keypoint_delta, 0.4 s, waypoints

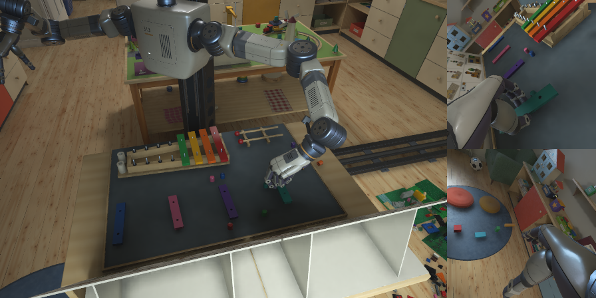R -736 468 935, 0 100 0, -48 0 -88, 96, tips 15 -12 123, 21 106 124, 4 106 125, -13 107 122, -28 104 102. L 174 666 595, 1 100 0, 99 0 13, 20, tips 16 -29 124, 23 -64 125, 5 -63 125, -10 -40 62, -21 -40 56. Base. Camera 720, 0 66 75, 100 0 0

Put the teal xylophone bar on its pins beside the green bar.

R500500500 L408466536485500499514500501t502471489i499516495m500515494r500500496l500499497
